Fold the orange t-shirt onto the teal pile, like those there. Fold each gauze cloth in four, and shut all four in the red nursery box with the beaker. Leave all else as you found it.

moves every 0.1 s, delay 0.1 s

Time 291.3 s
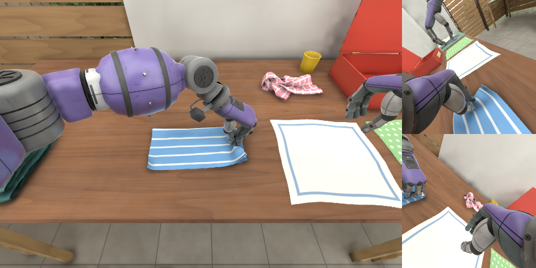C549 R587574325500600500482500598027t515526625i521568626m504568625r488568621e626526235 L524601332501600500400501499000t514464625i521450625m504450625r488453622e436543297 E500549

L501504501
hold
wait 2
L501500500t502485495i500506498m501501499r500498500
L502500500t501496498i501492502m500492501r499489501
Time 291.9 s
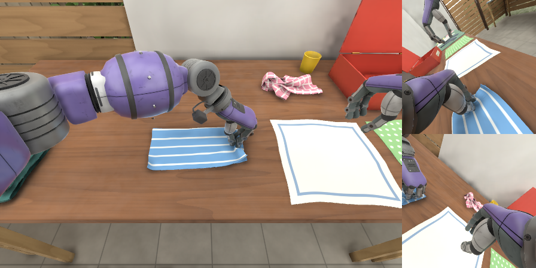C549 R587574325500600500482500598027t515526625i521568626m504568625r488568621e626526235 L524602332500600500400500499000t514464625i521450625m504450625r488453622e437544297 E500549

L503500500t501509499i500483501m500483500r499480500
L503500500500500501500t501515500i500483500m500486500r500479500
L503500500t500516500i500483498m500486500
L503500500t500509500i500490499r501492499
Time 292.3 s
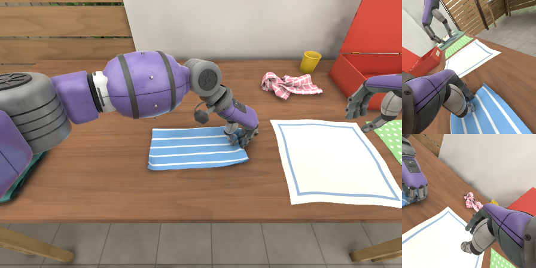C549 R587574325500600500482500598027t515526625i521568626m504568625r488568621e626526235 L525602332500600500400500499017t515469624i521438627m504436625r487436622e438544297 E500549

L503501500
L503501500i500499500
L503500500
L502500500
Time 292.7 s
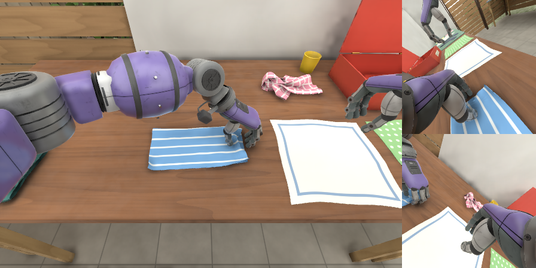C549 R587574325500600500482500598027t515526625i521568626m504568625r488568621e626526235 L526603332499600500400499499034t515478624i521429626m504429625r488428621e440544298 E500549

L502500500500500501500
L503500500
L503500500
L503500500
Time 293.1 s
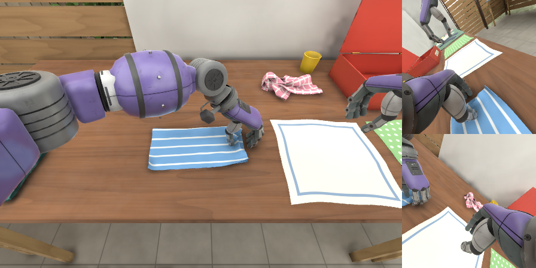C549 R587574325500600500482500598027t515526625i521568626m504568625r488568621e626526235 L527603332498600500400498499034t515478624i521429625m504429625r488428621e441544298 E500549

hold
hold
hold
L500498500
L499495500
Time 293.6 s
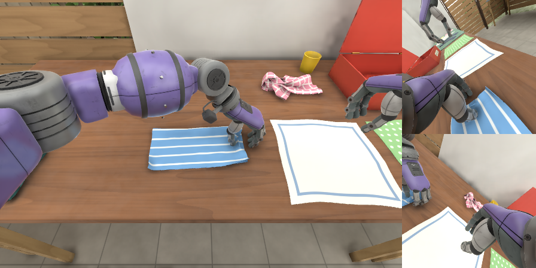C549 R587574325500600500482500598027t515526625i521568626m504568625r488568621e626526235 L528603332498600500400498499034t515478624i521429625m504429625r488428621e442544298 E500549

L499491499500500499500
L499489499
L498491498500500499500e496493501
L497494498
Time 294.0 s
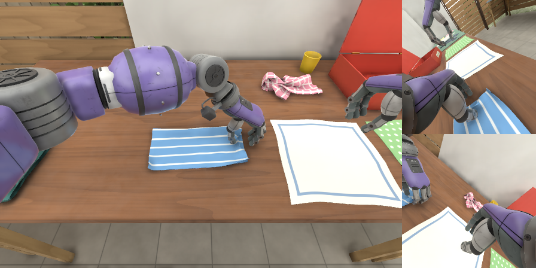C549 R587574325500600500482500598027t515526625i521568626m504568625r488568621e626526235 L528600332499600500400499499034t515478624i521429625m504429625r488428621e441543298 E500549

L495497498
L493498498
L491498497
L489499496
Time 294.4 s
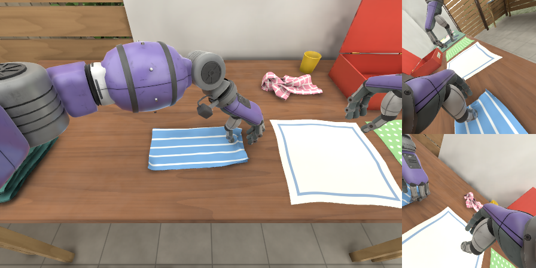C549 R587574325500600500482500598027t515526625i521568626m504568625r488568621e626526235 L526598331500600500400500499034t515478624i521429625m504429625r488428621e438541298 E500549

L489500496
L492500498
L496500499
hold
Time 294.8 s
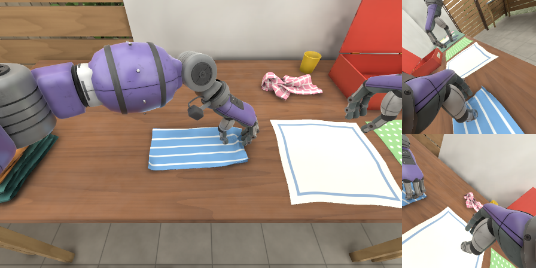C549 R587574325500600500482500598027t515526625i521568626m504568625r488568621e626526235 L522598330500600500400500499034t515478624i521429625m504429625r488428621e434541297 E500549

hold
hold
L500501500
L500503500
L500505500
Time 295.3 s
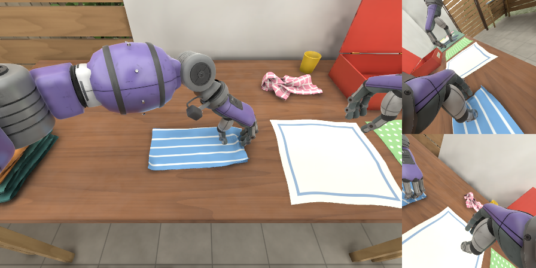C549 R587574325500600500482500598027t515526625i521568626m504568625r488568621e626526235 L521598330500600500400500499034t515478624i521429625m504429625r488428621e433541297 E500549

L500507500
L500508500
L500508500
L500508500
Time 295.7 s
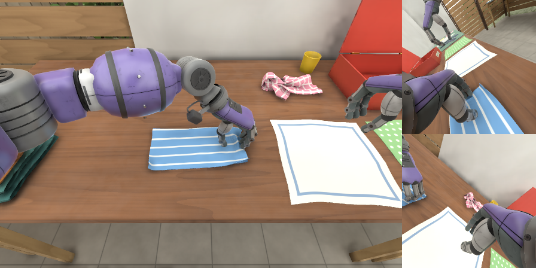C549 R587574325500600500482500598027t515526625i521568626m504568625r488568621e626526235 L521601330500600500400500499034t515478624i521429625m504429625r488428621e434543297 E500549

L500508500
L500506500
L500504500
hold
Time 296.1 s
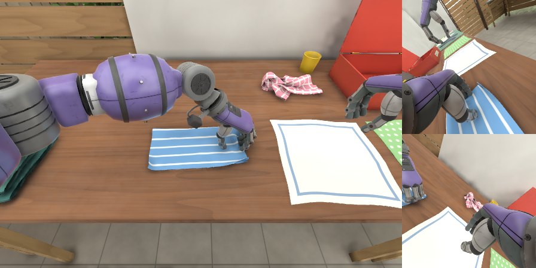C549 R587574326500600500482500598027t515526625i521568626m504568625r488568621e626526235 L522603330500600500400500499034t515478624i521429625m504429625r488428621e434544296 E500549

L500502500500500501500
hold
Li500499500
Lt500497500i500501500m500503500r500502500
Lt500495500i500504500m500505500r500504500
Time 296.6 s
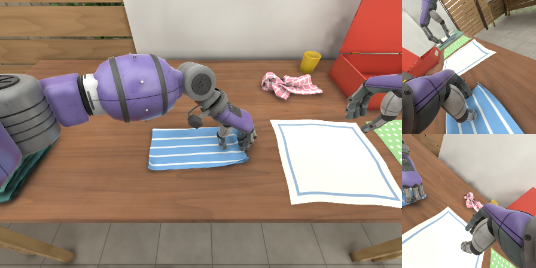C549 R587574326500600500482500598027t515526625i521568626m504568625r488568621e626526235 L522603330499600500400499499034t515478624i521430625m504429625r488428621e434544297 E500549

Lt500495500m500505500r500504500
Lt500495500m500505500r500504500
Lt500495500i500504500m500505500r500504500
Li500504500m500505500r500504500
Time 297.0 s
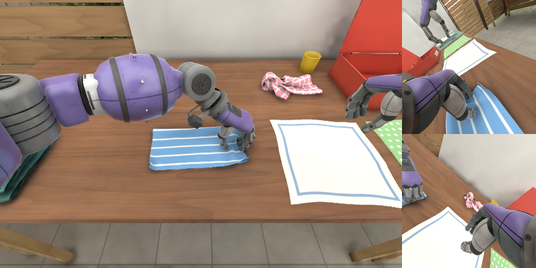C549 R587574326500600500482500598027t515526625i521568626m504568625r488568621e626526235 L522603330499600500400499499024t515473624i521433625m504434625r488432621e434545297 E500549

Lt500495500m500506500r500504500
Lt500495500i500504500m500506500r500504500
Lt500495500i500504501m500506500r500504500
Lt500495499i500504500m500506499r500504500
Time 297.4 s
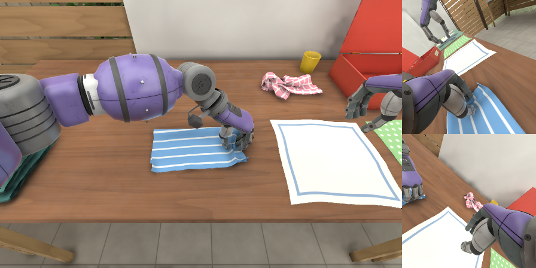C549 R587574326500600500482500598027t515526625i521568626m504568625r488568621e626526235 L522603330499600500400499499014t515468625i521437625m504441626r488437621e434544297 E500549

Lt500495500i500505500m500506499r500504500
Lt500495500i500506500m500506500r500504500
Lm500505500r500504500
Lt500494500i500506500m500506500r500504500
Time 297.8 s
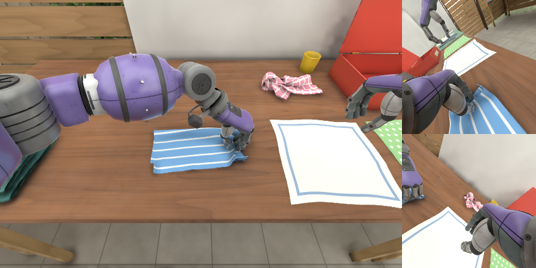C549 R587574326500600500482500598027t515526625i521568626m504568625r488568621e626526235 L522603330499600500400499499005t515464625i521442626m504447626r488442621e434544297 E500549

Lt500493499i500508499m500506499r500504500
Lt500491499i500508499r500504500
Lt500492498i499506498m501504498r500507500
Lt500486496i499508497m501506497r500507500
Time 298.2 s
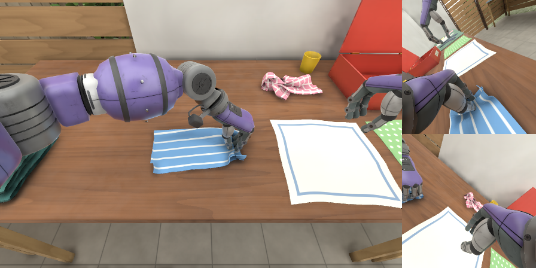C549 R587574326500600500482500598027t515526625i521568626m504568625r488568621e626526235 L522603330499600500400499499000t515463626i522445627m503449627r488447621e434544297 E500549

Lt501482494i499510496m501507497
Lt502481493i499511496m501508496r500502500
hold
hold
